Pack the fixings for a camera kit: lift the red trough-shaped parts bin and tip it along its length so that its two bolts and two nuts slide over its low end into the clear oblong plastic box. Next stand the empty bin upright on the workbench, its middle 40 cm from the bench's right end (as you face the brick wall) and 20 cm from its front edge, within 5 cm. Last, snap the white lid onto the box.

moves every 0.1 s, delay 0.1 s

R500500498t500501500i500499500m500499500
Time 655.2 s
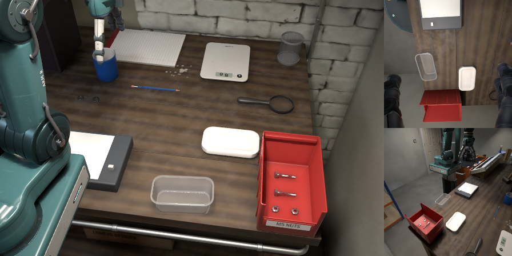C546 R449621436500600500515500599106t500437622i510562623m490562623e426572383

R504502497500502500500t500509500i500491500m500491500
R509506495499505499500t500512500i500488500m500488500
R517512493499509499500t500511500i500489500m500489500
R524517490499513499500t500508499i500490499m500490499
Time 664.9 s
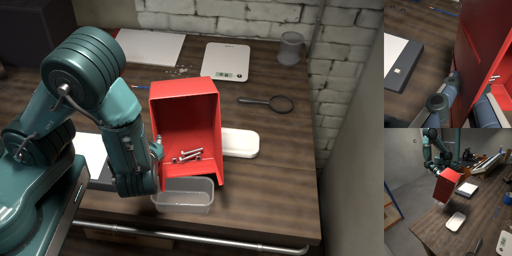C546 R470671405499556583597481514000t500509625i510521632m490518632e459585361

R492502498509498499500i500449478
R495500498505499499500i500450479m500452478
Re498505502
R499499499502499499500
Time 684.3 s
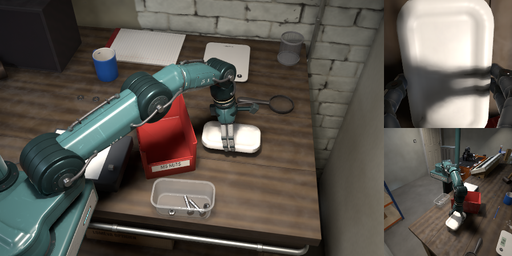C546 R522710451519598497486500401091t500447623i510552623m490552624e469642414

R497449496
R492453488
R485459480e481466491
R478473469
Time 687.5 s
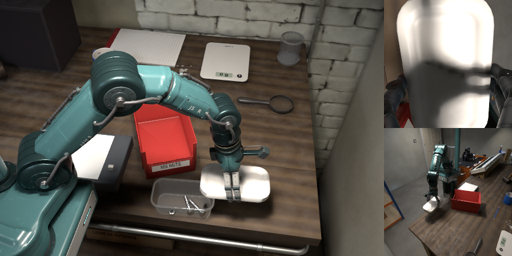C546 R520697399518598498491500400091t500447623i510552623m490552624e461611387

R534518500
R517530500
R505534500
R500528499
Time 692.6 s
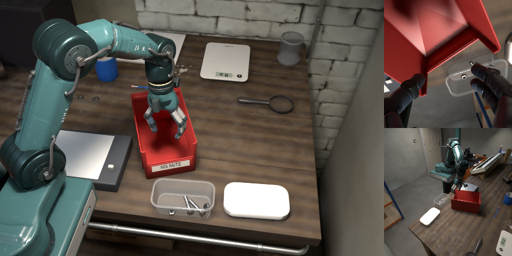C546 R477685429505598483594490467054t500465622i510533623m490534623e437603402

R471498514496483504500
R472498514496482504500
R473497514496482503500
R474498512497484503500
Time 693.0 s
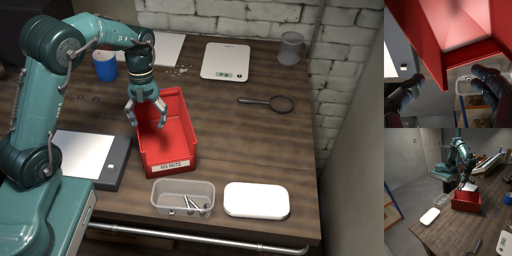C546 R463684437505598479600495497054t500465622i510533623m490534623e431603406

R476498511497485503500
R482498508498488503500
R488499505499493502500
R494500501499497501500
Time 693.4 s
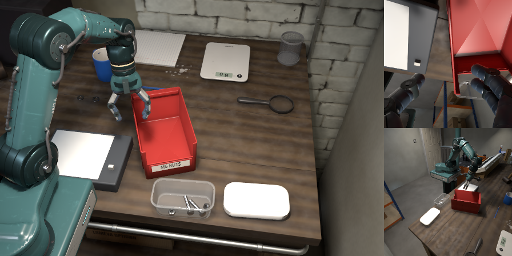C546 R453683442506597475598499520054t500465622i510533623m490534623e426604409

hold
hold
hold
hold
R502500498
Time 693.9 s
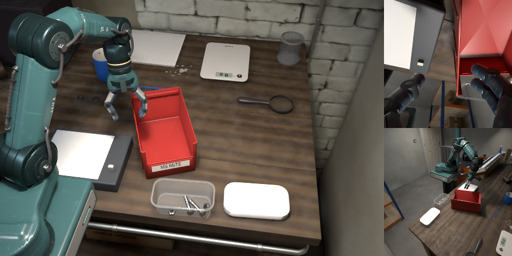C546 R451683443506596474597500523054t500465622i510533623m490534623e425604409

R503500498
hold
hold
hold
R499507499
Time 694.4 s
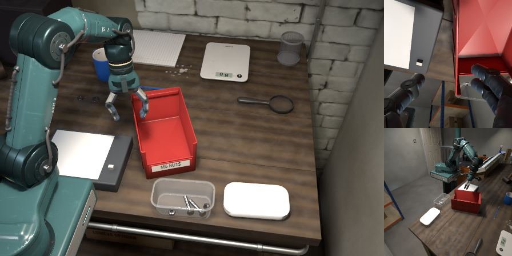C546 R452683443506596474597500522054t500465622i510533623m490534623e425604409

R499515500
R499524500
R500530499501499501500
R500530499
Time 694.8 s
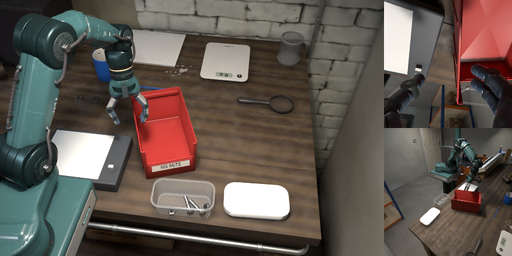C546 R452690443506596474597500522054t500465622i510533623m490534623e426606412

R500527499501500500500
R500521498
R500515498
R501507498
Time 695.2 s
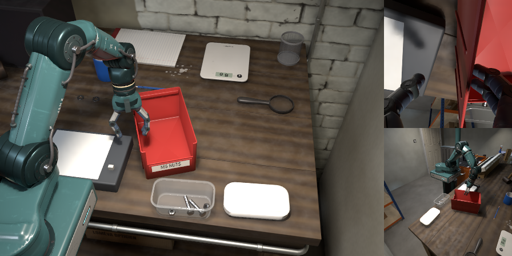C546 R451702443506597475597500523054t500465622i510533623m490534623e429610416

R501502499
hold
hold
R500499498t500501500
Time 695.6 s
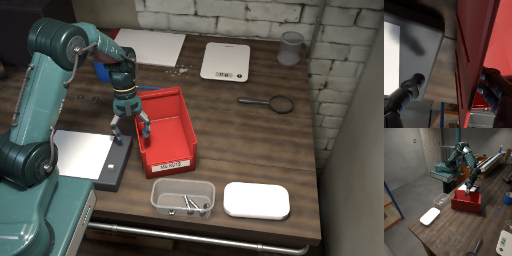C546 R452704443506597475597500523054t500465622i510533623m490534623e429611417

Rt500507502i500497502m500496502
Rt500527504i500490505m500488506
Rt500545499i500480507m500482507
Rt500556488i500479505m500478505
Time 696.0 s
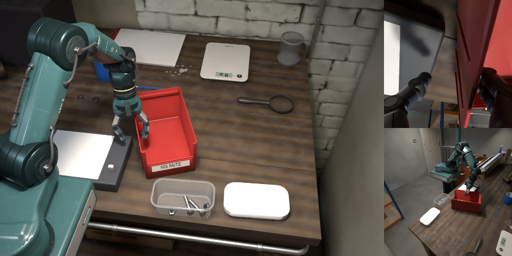C546 R452704443506597475597500523036t500479626i510529627m490529627e429611417

Rt500547483i500482502
hold
Rt500524485i500483498m500485499
Rt500523485i500482498m500483498
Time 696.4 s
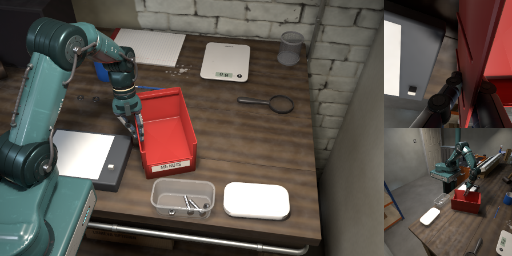C546 R451703443506597475597500523000t500513623i510525632m490525632e429611417

R501500499t500524483i500478498m500479497
R501497499500501499500t500526481i500477497m500478497
R501494499501503497500t500528478
R502491497501504495500t500530476i500473496m500476496
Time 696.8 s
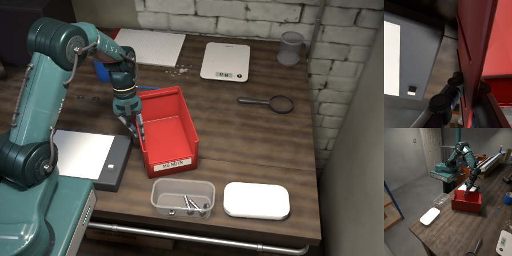C546 R452703443506597475598499522000t500513623i510525633m490526633e429611417

R505489494501503495500t500532473i500472495m500471495
R510491491501502496500t500533471i500470494m500468494
R515496488t500534470i500468493m500467493
R513502490i500469493m500464492
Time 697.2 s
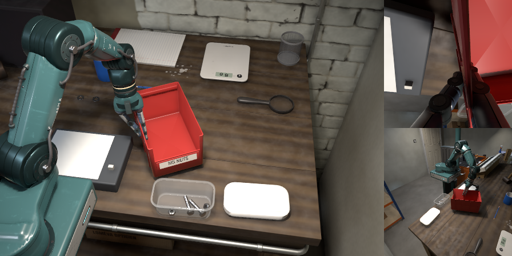C546 R455700440510596476598494518000t500513623i510524633m490526633e428608414

R508506494t500535468i500468492m500463491
R503508497501500498500i500466492m500461490
R501508498t500536467i500465491m500459489
R499504498i500463490m500458488
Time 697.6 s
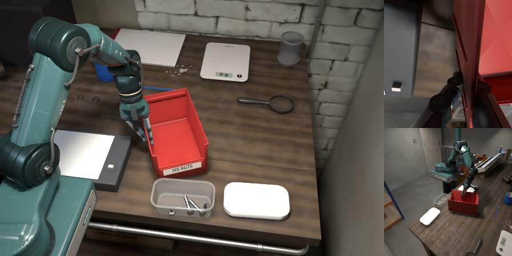C546 R458703438511596476598493518000t500513623i510523633m490525633e431609414

Rt500536465i500462489m500456486
R500500499i500460488m500454485
Ri500458487m500452484
R500501499500500500500t500517490i500491499m500487499
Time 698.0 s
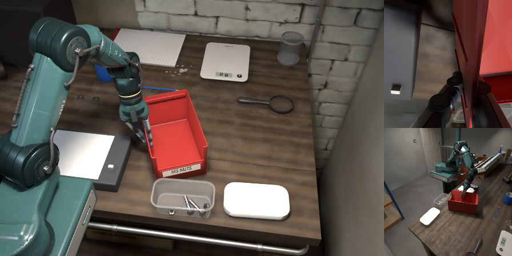C546 R458704438511597476598493517000t500512623i510522633m490524633e431609414

Rt500510494i500495499m500491499
Rt500486505i500510499m500506499
Rt500458508i500522497m500523496
Rt500432501i500532493m500534492
Rt500437495i500532492m500528494
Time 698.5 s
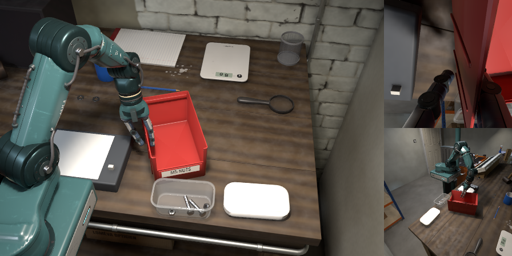C546 R458704438511596476598493517031t500490630i510535631m490535631e431610415

Ri500522493m500516495
Rm500511495
Rt500493497
R501499499
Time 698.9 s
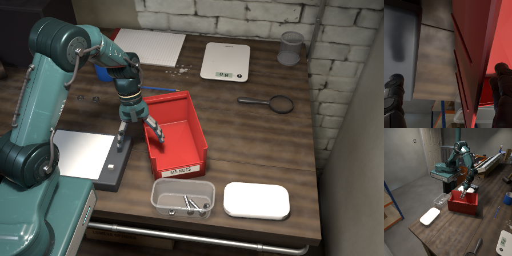C546 R458704438511596476598493517106t500438623i510561624m490559625e431609415

R501493499i500501499m500503499
R500484499t500499499m500501500
R500473498
R501464497
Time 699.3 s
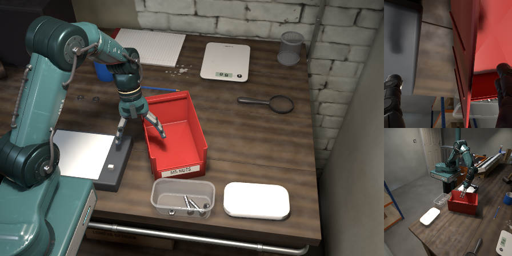C546 R458699438511596476598493517106t500437623i510562623m490563623e430608413

R509463494500496501500
R518468490500491502500
R528480485501487503500
R534493482501484503500
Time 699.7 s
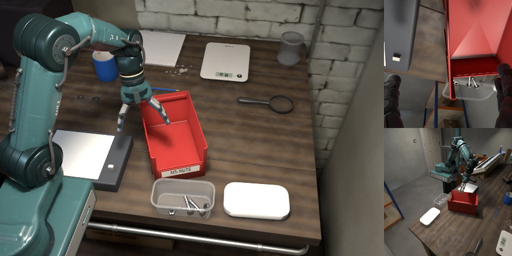C546 R463685436512597478596494526106t500436622i510562623m490563623e429602405

R536501480501483503500
R537503480502483504500
R536503480502482504500
R536503480502482503500
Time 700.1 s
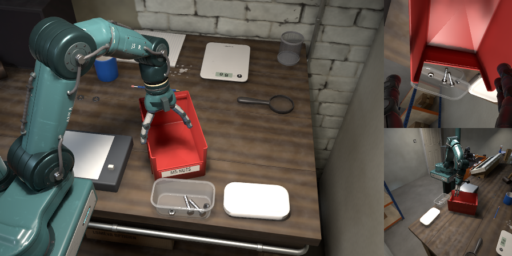C546 R479685428511598484587499550106t500436622i510562623m490563623e438601400

R536503480502483503500
R536503480502483503500
R536502480502482503500
R536502480502482503500
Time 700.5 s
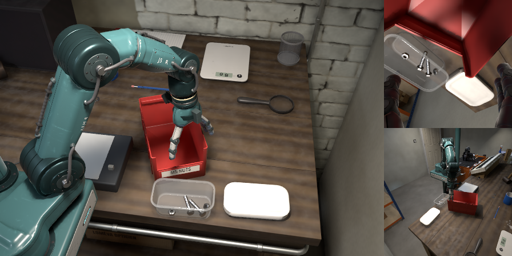C546 R495687420509599489570501571106t500436622i510562623m490563623e449602394

R536503481502482503500
R535503481502482503500
R535502480502482503500
R535502480502483503500
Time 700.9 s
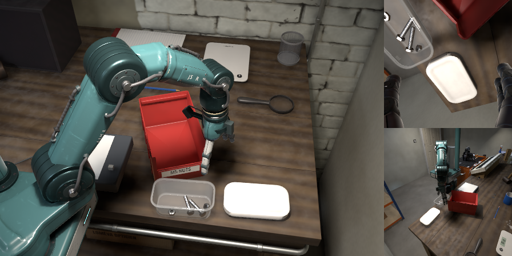C546 R512688412506600494548502588106t500436622i510562623m490563623e461605389

R535503481502483503500
R535503480502482503500
R533507481502483502500
R530514483502485502500
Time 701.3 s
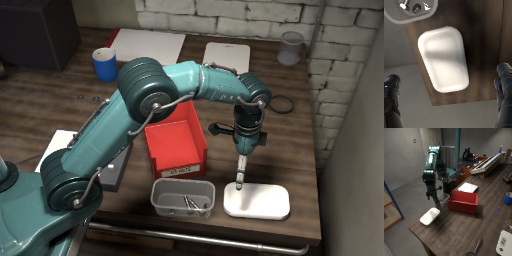C546 R528690403502600498523502597106t500436622i510563623m490563623e475612383

R521522488502489502500
R511529493501493500500
R504527497
R500521499
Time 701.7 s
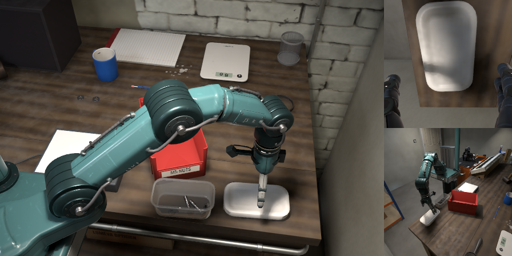C546 R536699399500600500509500600106t500436622i510563623m490563623e485621380

R498512499
hold
R499499499
hold
hold
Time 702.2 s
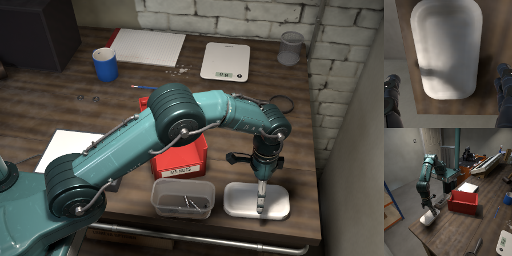C546 R536705399500600500509500600106t500436622i510563623m490563623e487624381

hold
R498499499
R497498499
R497498500
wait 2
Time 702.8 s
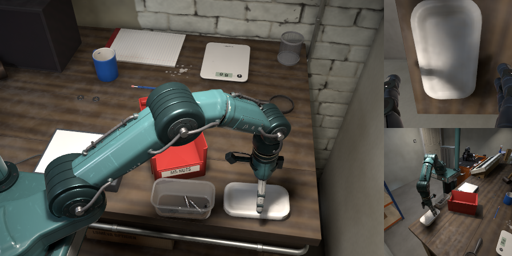C546 R536705399500600500509500600106t500436622i510563623m490563623e486623381

hold
R498507498500500501500
R498515498
R499520499
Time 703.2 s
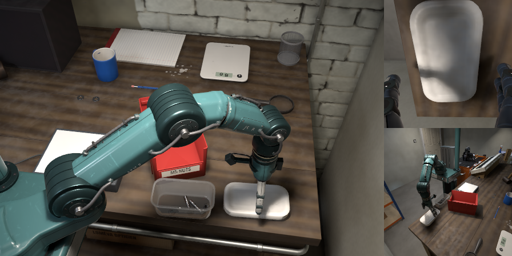C546 R536707399499600500509500600106t500436622i510563623m490563623e487624381

R499522499
R499520499
R499514499
R499507499
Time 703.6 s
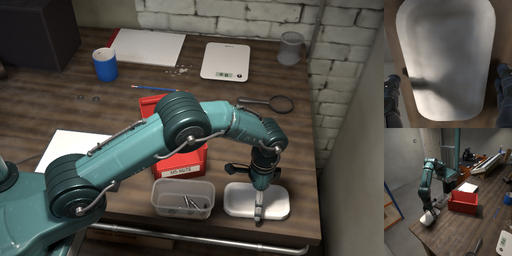C546 R536716399499600500509500600106t500436622i510563623m490563623e489629382

hold
hold
Rt500505500i500495500m500496500
Rt500513500i500488500m500488500
Ri500488500
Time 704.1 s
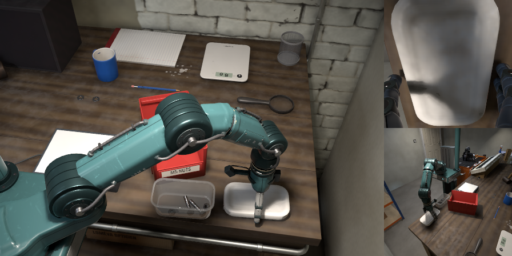C546 R536718399499600500509500600106t500439622i510560623m490560624e490630382

Rt500510500i500490500m500490500
Rt500506502i500497501m500498501
Rt500520504i500485503m500486503
Rt500536502i500473503m500474503
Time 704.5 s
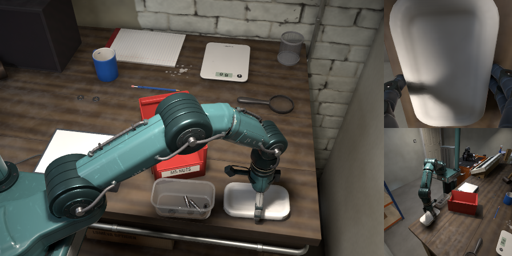C546 R536718399499600500509500600094t500445622i510553623m490553623e490630382

Rt500539499i500469502m500470502
Rt500541497i500466499m500467500
Rt500541496
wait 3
R498490499
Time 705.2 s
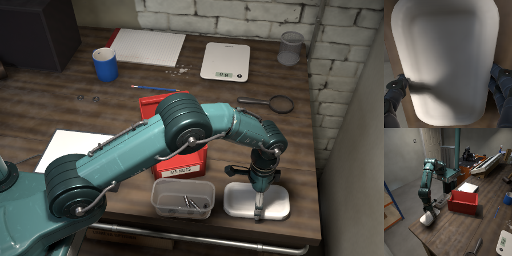C546 R536718399499600500509500600091t500447623i510552624m490552624e490630382

R498479499
R497467499
R493459499e486479500
R479461498e478471501
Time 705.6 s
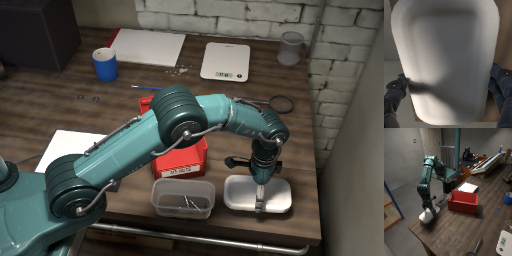C546 R536709399500600500509500600091t500447623i510552624m490552624e488625381

R464470499e471466501
R454483498e467467500
R448493497e465472501
R445498497e464476502
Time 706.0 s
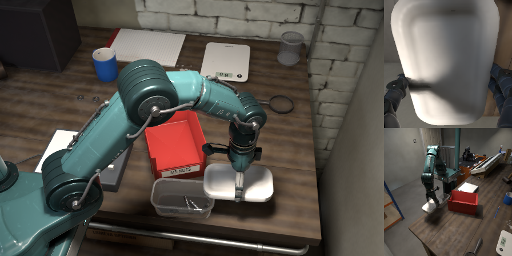C546 R519696399500600500509500600091t500447623i510552624m490552624e475611380

R445499498
R448500498500500500500
R453500497
R464499497
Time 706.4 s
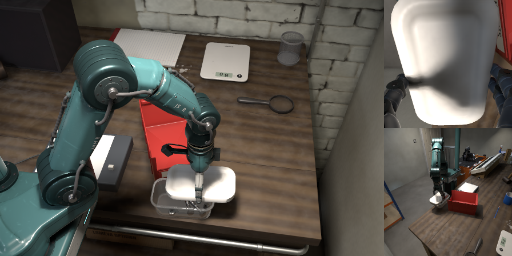C546 R497696398501600500509500600091t500447623i510552624m490552624e459601380

R476499498
R488500499
R495500499
hold
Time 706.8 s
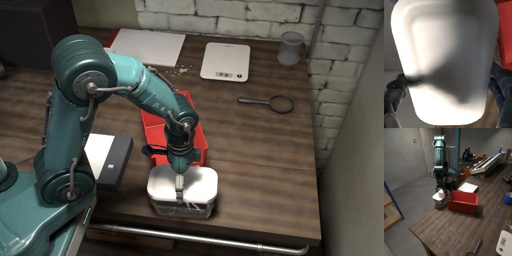C546 R488696398501600500509500600091t500447623i510552624m490552624e451598380

hold
R500503498502500500500
R500507498503500499500
R499510498502500498500
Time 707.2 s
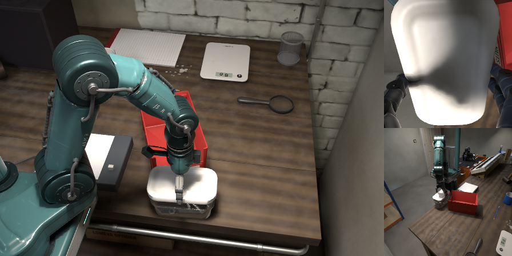C546 R488697397501600502509498600091t500447623i510552624m490552624e452598379

R499511499502500498500
R499510499503500498500
R499508498503500498500
R499507498
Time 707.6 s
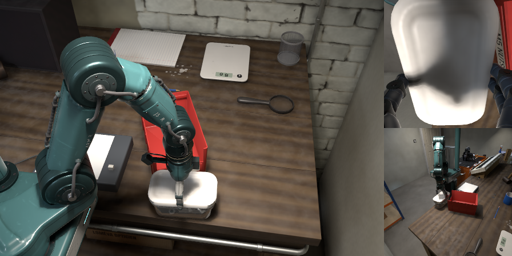C546 R488702397503600505509494599091t500447623i510552624m490552624e454599380

R499506499
R499505499
R500503500
R500502501
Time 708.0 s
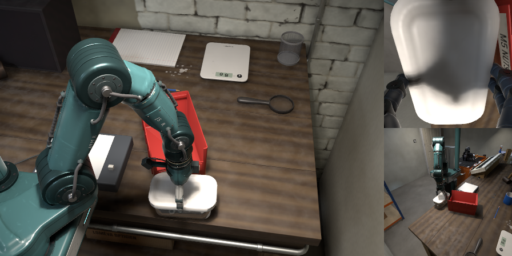C546 R488705397504600506509494599091t500447623i510552624m490552624e457600380

R501501502
R501501502498500501500
R501502501496500503500
R500503500496500503500
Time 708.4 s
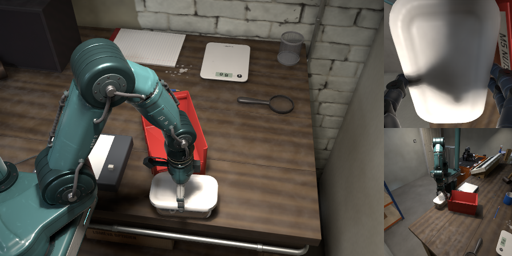C546 R489706398502600504509496600091t500447623i510552624m490552624e458601381

R500504499497500502500
R500505499498500501500
R499506499
R499507499
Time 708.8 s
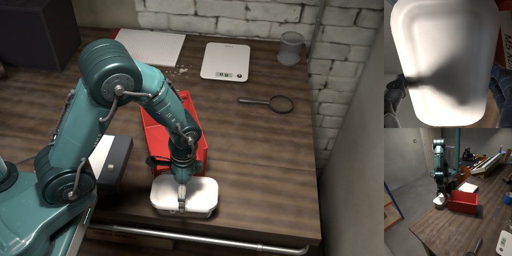C546 R489707398499600499509501600091t500447623i510552623m490552624e460603384

R499508499
R500507499
R500507499
hold
hold
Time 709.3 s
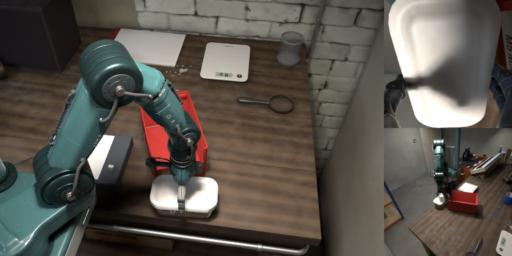C546 R489708398500600500509500600091t500447623i510552623m490552624e461603384

R500502499
R500498499
R500495499
R499493498
R499494498
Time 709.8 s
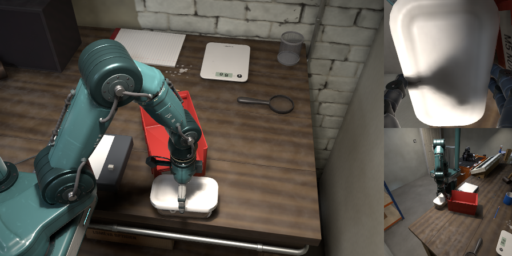C546 R489707398499600500509500600091t500447623i510552623m490552624e460603384

hold
hold
hold
R499502499
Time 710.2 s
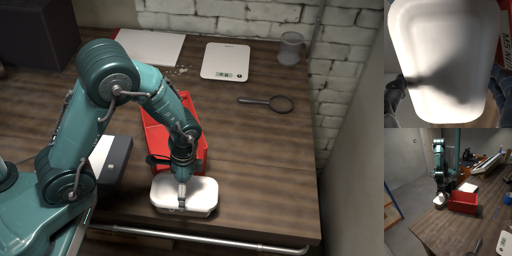C546 R489706398499600500509500600091t500447623i510552623m490552624e459602383

R499505499t500531500i500475501m500476501
Rt500511501i500492501m500492501
R499500499t500499500i500501500m500501500
Rt500498500i500502500m500502500
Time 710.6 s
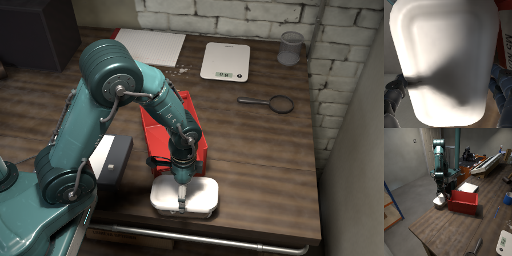C546 R489708398499600500509500600092t500446622i510552623m490552624e461603384

Rt500497500i500503500m500503500
Rt500497500i500504500m500504500
Rt500491499i500508500m500507500
Rt500493500
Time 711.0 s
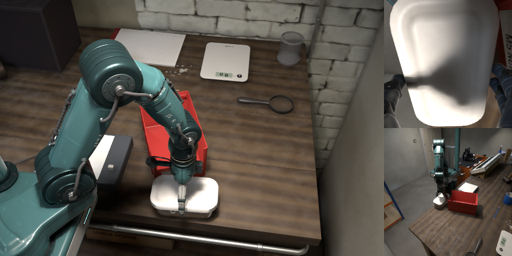C546 R489708398499600500509500600101t500442622i510557623m490557623e460603384

Rt500496500m500504500
hold
R499498499
R499491499
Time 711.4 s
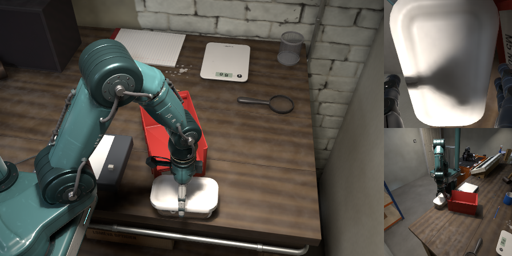C546 R489708398499600500509500600106t500436622i510563623m490563623e460603384

R499482499
R499471499
R499461499
R499454499
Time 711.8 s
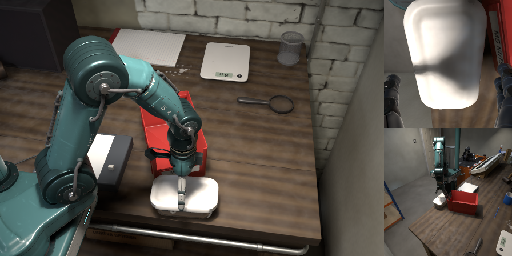C546 R489700398500600500509500600106t500436622i510563623m490563623e455599381

R499452499e473491491
R499454499
R498459500
R499469499
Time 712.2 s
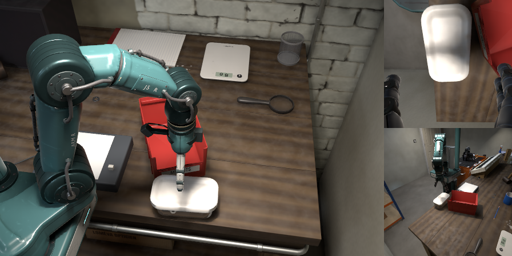C546 R489678398500600500509500600106t500436622i510563623m490563623e443595376

R500479499
R500490499
hold
hold
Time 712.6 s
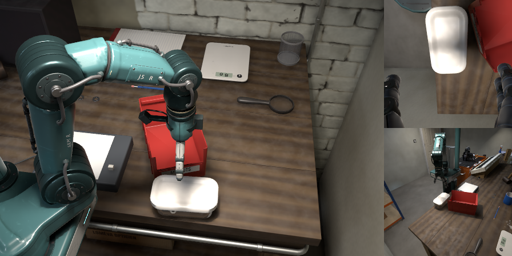C546 R489670398500600500509500600106t500436622i510563623m490563623e440594374

R499499499
hold
hold
hold
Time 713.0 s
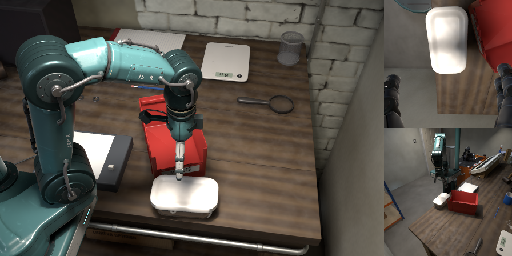C546 R489670398500600500509500600106t500436622i510563623m490563623e440594374

hold
hold
